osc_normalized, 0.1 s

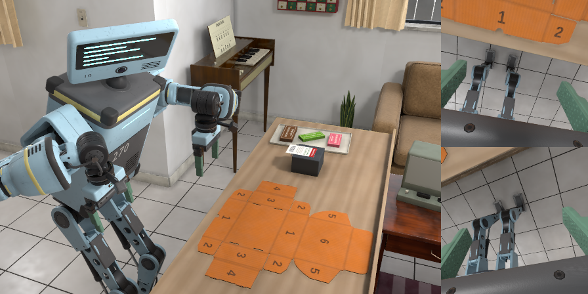R 306 -369 238, 4 17 -99, -14 -98 -17, 110. L 430 -40 236, 0 0 -100, 0 -100 0, 110. Base. Camera 942 -1133 935, -35 81 -47, 92 38 -2

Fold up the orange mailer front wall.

[0.055, 0.061, -0.046, 0.025, 0.007, -0.007, -1.00, 0.000, 0.000, 0.000, 0.000, 0.000, 0.000, -1.00, 0.000, 0.000, 0.000]
